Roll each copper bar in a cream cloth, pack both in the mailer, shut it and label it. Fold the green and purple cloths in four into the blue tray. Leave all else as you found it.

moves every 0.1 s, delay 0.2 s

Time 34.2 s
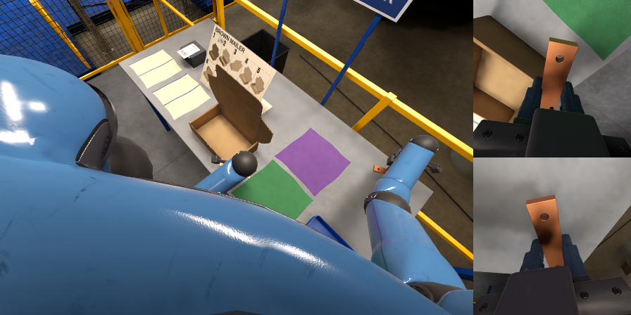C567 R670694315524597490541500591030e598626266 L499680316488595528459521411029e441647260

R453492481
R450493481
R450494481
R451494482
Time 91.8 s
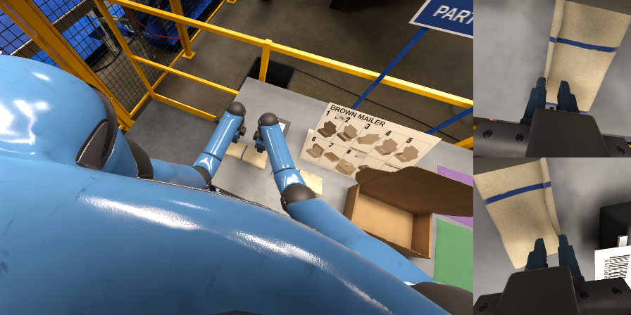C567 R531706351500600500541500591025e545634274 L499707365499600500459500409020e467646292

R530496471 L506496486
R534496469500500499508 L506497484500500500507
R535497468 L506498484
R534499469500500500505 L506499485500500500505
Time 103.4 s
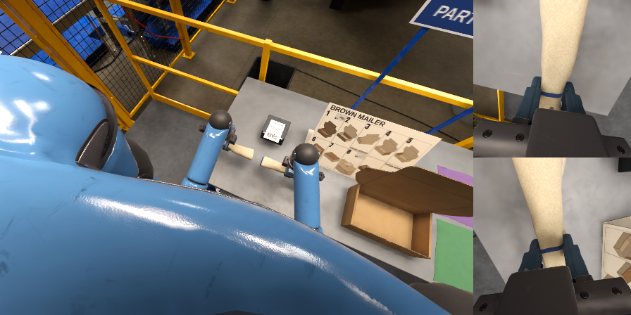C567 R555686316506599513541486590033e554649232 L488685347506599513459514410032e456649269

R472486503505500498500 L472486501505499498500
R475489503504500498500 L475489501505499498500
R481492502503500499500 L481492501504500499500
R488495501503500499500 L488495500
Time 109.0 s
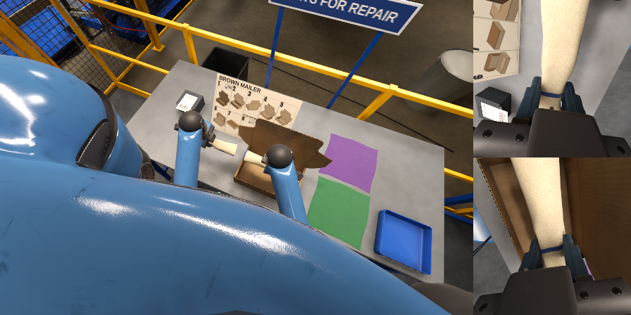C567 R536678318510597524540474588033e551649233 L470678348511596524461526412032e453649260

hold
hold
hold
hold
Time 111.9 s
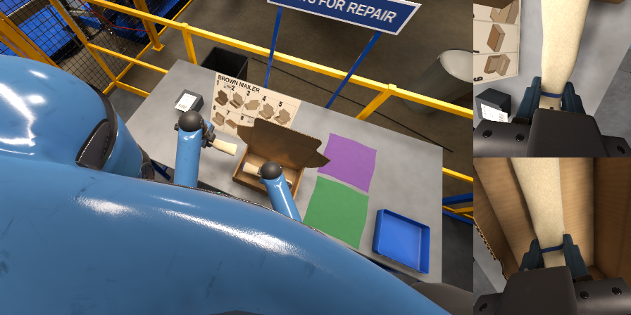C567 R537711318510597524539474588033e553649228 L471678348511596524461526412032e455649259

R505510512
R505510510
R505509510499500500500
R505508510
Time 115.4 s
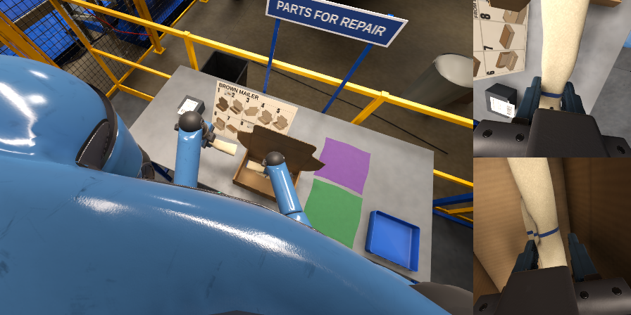C567 R543724332509597520539478589046e551647244 L471678348511596524461526412032e455649259

hold
hold
hold
hold
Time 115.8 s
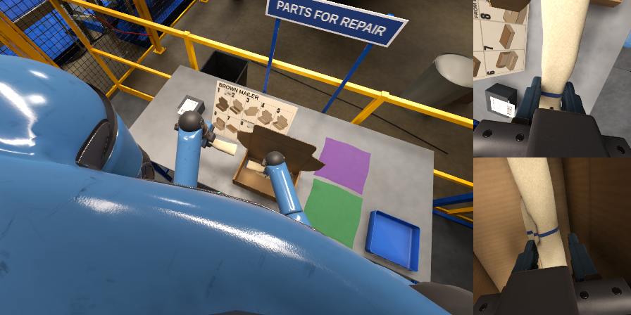C567 R543724332509597520539478589046e551647244 L471678348511596524461526412032e455649259

hold
R500492496 L500499498
R500483491 L501500497
R502475486 L504501496
R505470482500501501503 L506502494
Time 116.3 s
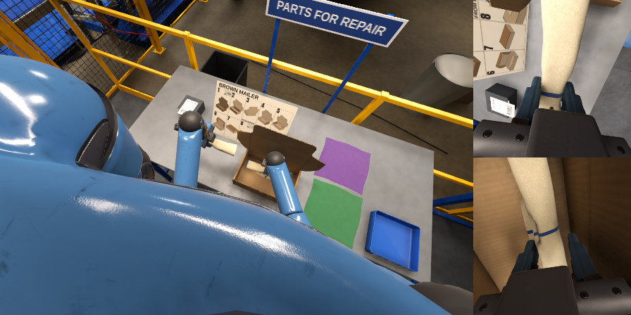C567 R543723331509597520539478589046e551647242 L471678347511597524461526412032e455649259

R509470481500501503500 L509502492
R513472482501500506495 L511503492499500501500
R519475481502499508500 L515504490
R525478480502499509489 L519504488499500500500
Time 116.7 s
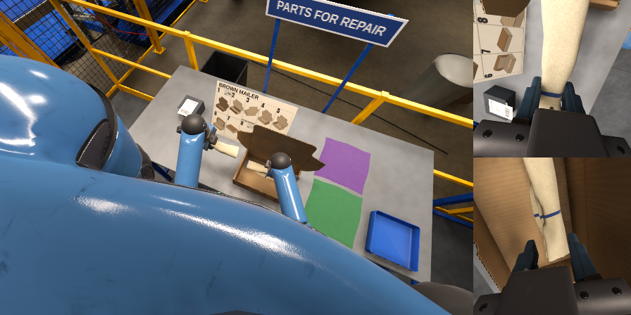C567 R545711324507598521541478589046e553649233 L473679345511596524461526412032e454648256

R529479479502500509500 L521504486499500500500
R532480479501500509500 L523504485498500500500
R532481481502500510500 L524506485
R533482485502499511497 L526507484499500500500
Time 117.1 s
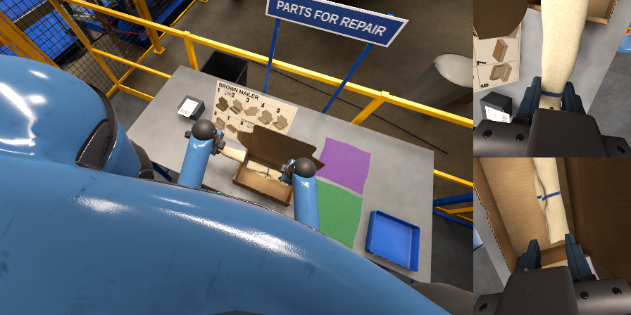C567 R555700316494597524543481588038e554649222 L481682340509597522461524411032e451648254

R536483486502499512500 L528507483499500500500
R540482488502499513500 L531507482499501500500
R542483490502498513500 L534509481498501500500
R542484493502498513500 L535510481
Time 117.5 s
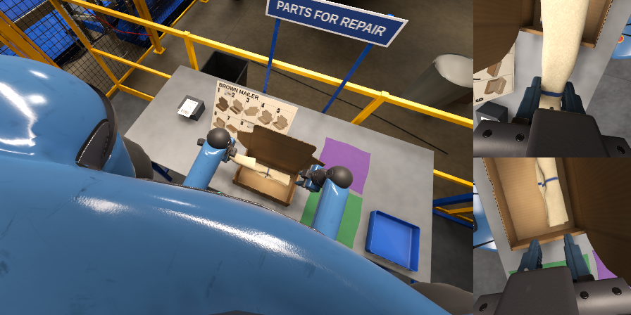C567 R570692308477594527544485588035e553649220 L493685333509597521461522411032e448648255

R537486497502499513500 L535510480499500500500
R530488502502499513497 L534509480499500500500
R520491507501498512500 L533509481498500500500
R512493512501498510496 L531510481498500500500
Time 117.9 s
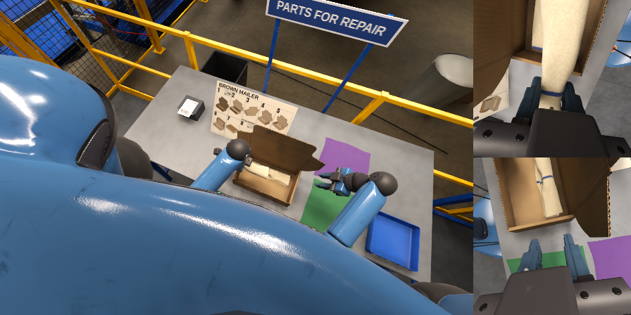C567 R588685305458586530545491589035e559649230 L508690325508598519460520411032e446648260

R509494518501498508506 L530510482498500500500
R509494521500498507500 L528510483
R509496522500498507500 L525510484499500500500
R509497520501499506500 L522508486499500500500
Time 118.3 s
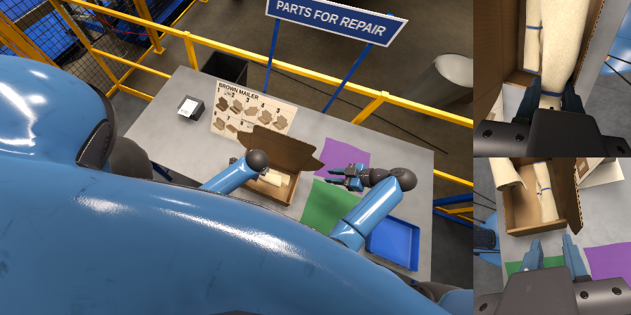C567 R595681310444577530543497590031e570647239 L522695317507598517460518410032e450649266

R507498515501499504500 L516505490
R504499509 L510503494499500500500
R501499504500500501500 L504501497
hold
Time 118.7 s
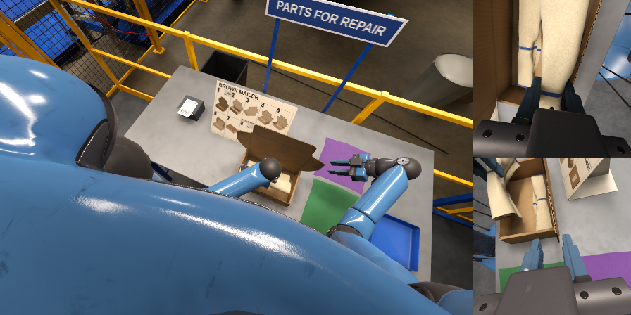C567 R598680319436571528541500591031e578643247 L532700311506599515460517410032e455649269

L499498499
hold
hold
hold
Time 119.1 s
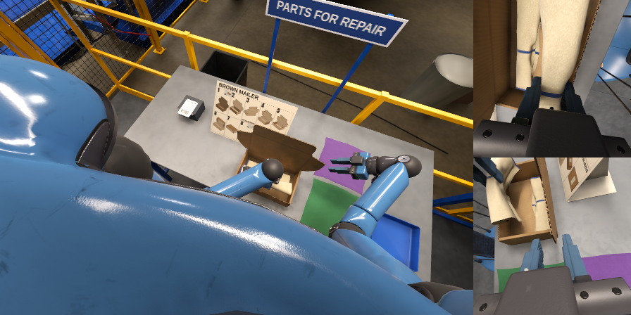C567 R599680320435571528541501591031e579643248 L533700310506599515460516410032e456649269

hold
hold
hold
L499508499
L499518498
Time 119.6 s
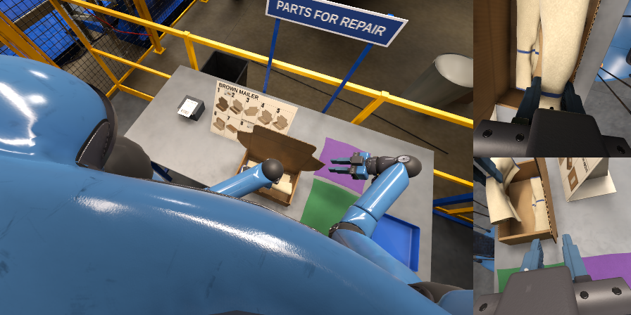C567 R599680320435571528541501591031e579643248 L533700310506599515460516410032e456649269

L499528498499501500500
L500534498
L500532499499500500500
L500526500
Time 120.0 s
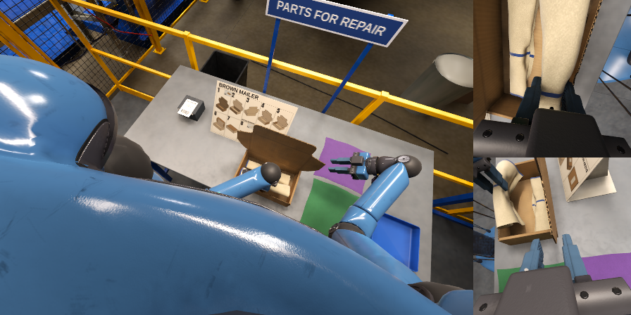C567 R599680320435571528541501591031e579643248 L533710309506599514459515410032e456649269

L501519502499500500500
L501515503
L502513505
L503512506
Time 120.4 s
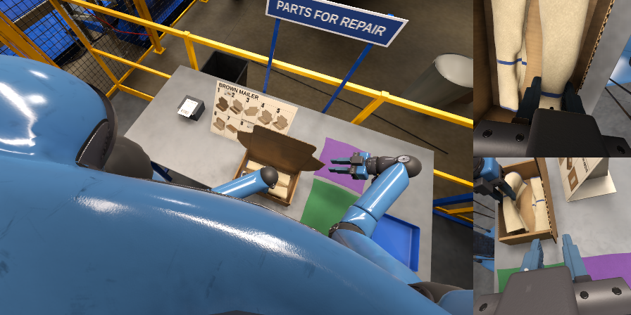C567 R599680320435571528541501591031e579643248 L533722310506599512459514410032e457649270

L504510507
L503510507
L503510507
L503510507499500501500
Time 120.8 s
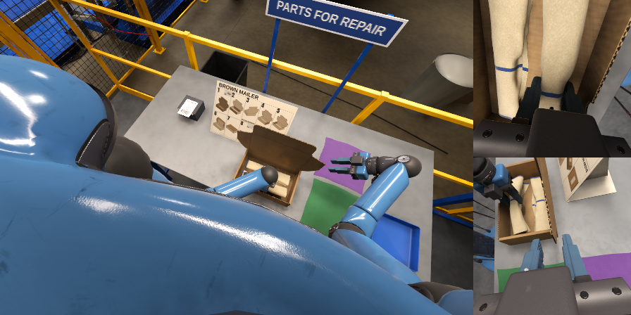C567 R599680320435571528541501591031e579643248 L534728313506599512459514410032e461649272

L503509507
L504508508
L502507507
L503506506
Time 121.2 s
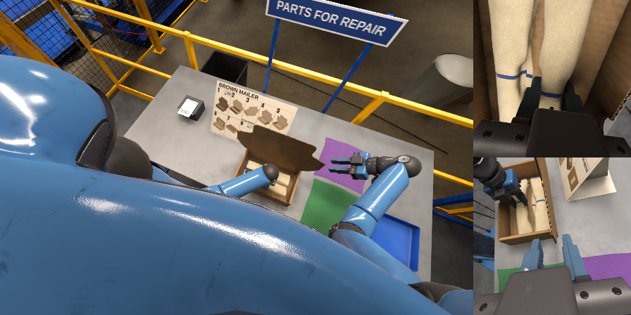C567 R599680320435571528541501591031e579643248 L536733316505599511459512410032e465649274

L502506504
L502504504
L501502503
L500501502
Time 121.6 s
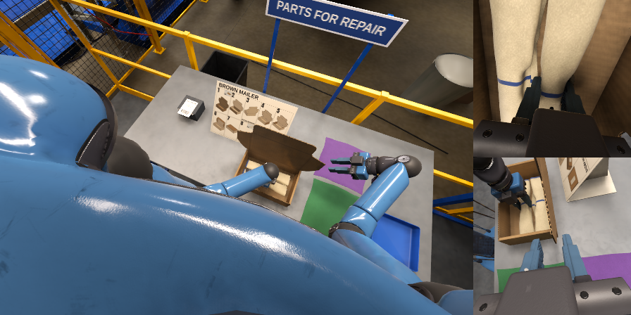C567 R599680320435571528541501591031e579643248 L537736319505599511459512410032e469648276

hold
L500500500
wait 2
L499501499499500500514
L499500498499500500511
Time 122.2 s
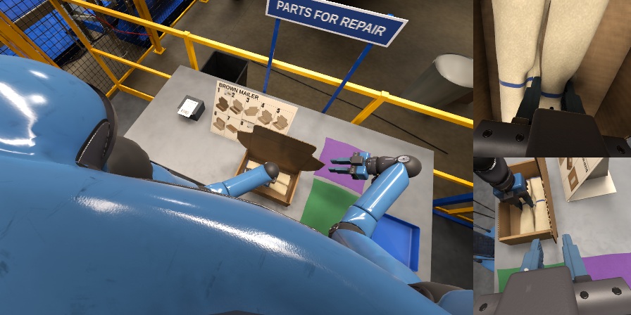C567 R599680320435571528541501591031e579643248 L537736320505599511459512410032e470648277

L499500498
hold
hold
L500500499500500500495
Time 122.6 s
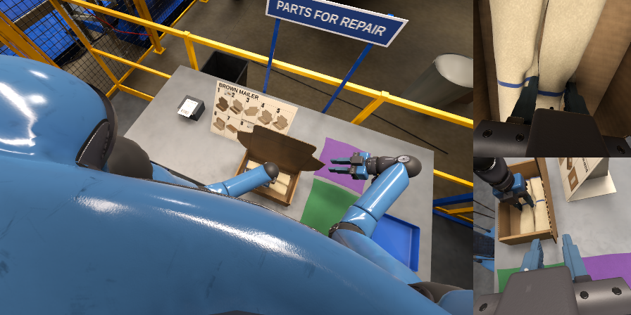C567 R599680320435571528541501591031e579643248 L537737319505599511459512409045e469648277

L500500500500499500490
hold
L500499500500500500509
hold
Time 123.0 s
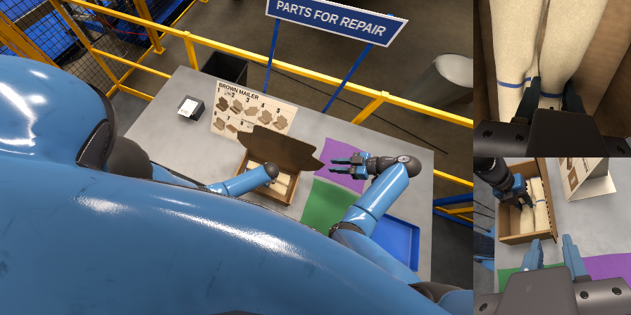C567 R599680320435571528541501591031e579643248 L537737319505599511460512409033e469648277

hold
hold
hold
hold
L499494499
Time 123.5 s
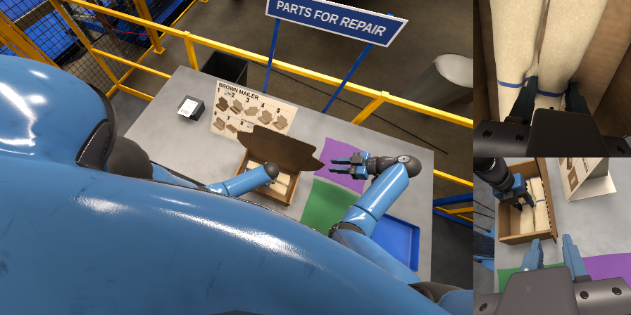C567 R599680320435571528541501591031e579643248 L537736319505599511460512409042e469648277

L499488499
L499481499
L499474499
L498472499501500500500
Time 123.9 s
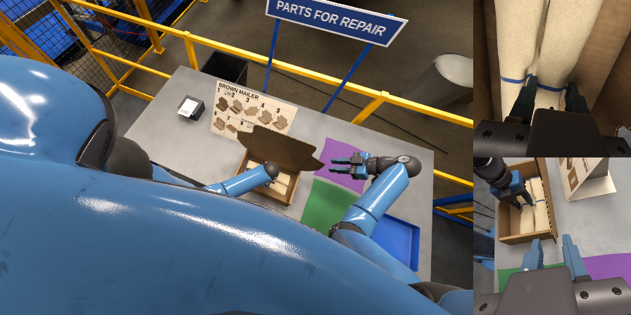C567 R599680320435571528541501591031e579643248 L537733319505599511460512409042e468648276

L497473499
L496473501499500498500
L494473503498500496503
L488473507497500495500
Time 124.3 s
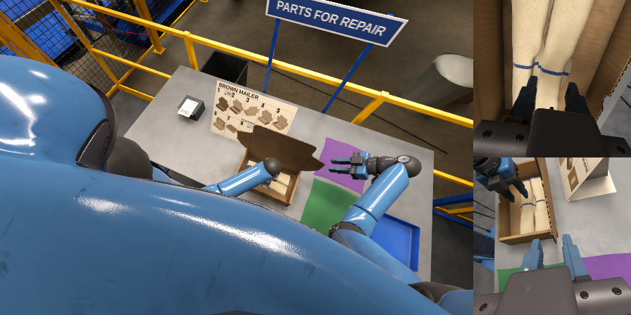C567 R599680320435571528541501591031e579643248 L536721318506599511460513409042e464649274

L480473510497500493496
L474473513497500492500
L469474516497500493491
L468475518497500493500
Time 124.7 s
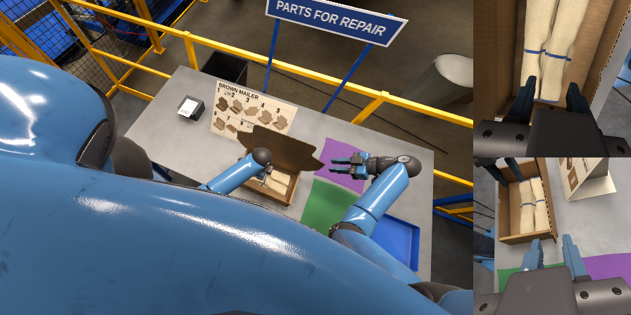C567 R599680320435571528541501591031e579643248 L529708322515599507461513409045e457649270

L468477518496500493492
L469479518495500492500
L469481519495501491500
L468481522494501491500
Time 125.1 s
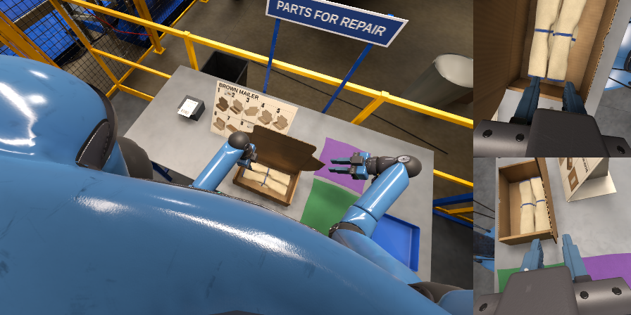C567 R599680320435571528541501591031e579643248 L515697330527596501462512408035e453649265

L467481525493501490500
L468483527493501490500
L470484528493501490503
L477486526493501490500
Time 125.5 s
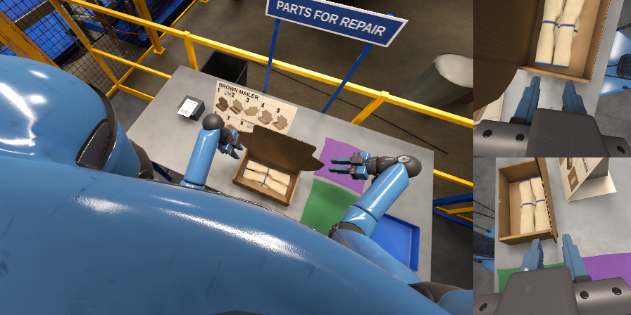C567 R599680320435571528541501591031e579643248 L501689340541591492462509408035e455649267

L485488523493501490497
L495491520494501492500
L503493519494501493493
L508495519495501494500
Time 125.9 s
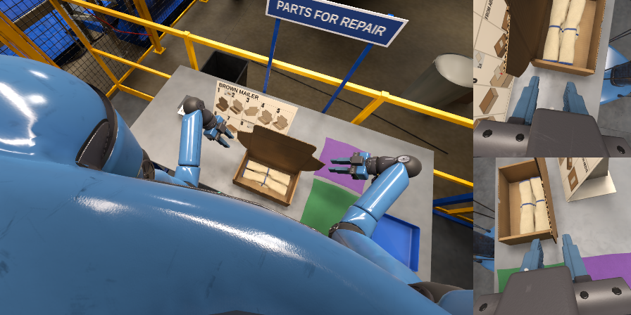C567 R599680320435571528541501591031e579643248 L492683350555582482462505408038e457649280

L510496521496501494500
L510496521496501495500
L508497519497501496500
L506498514498501497500
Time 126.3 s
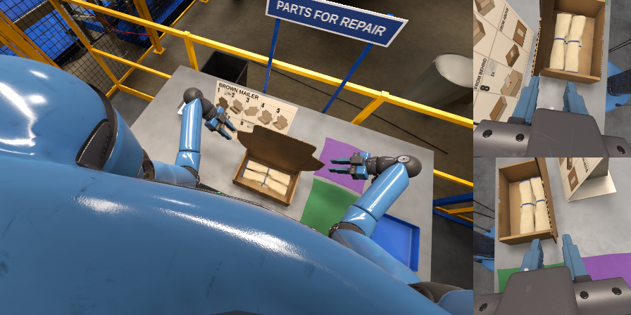C567 R599680320435571528541501591031e579643248 L495681359562574475461502408036e457646293

L504499509498500498500
L502499504499500499500
hold
hold
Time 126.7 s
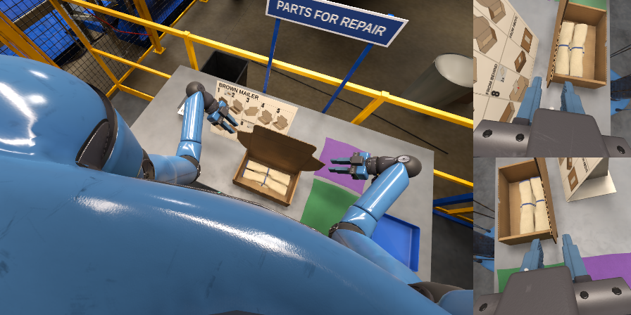C567 R599680320435571528541501591031e579643248 L498680365565571471460500408031e457643301

R491509504 L509509496
R482518508 L517518493
R481519509501500500500 L517519493
R486515507 L513515494
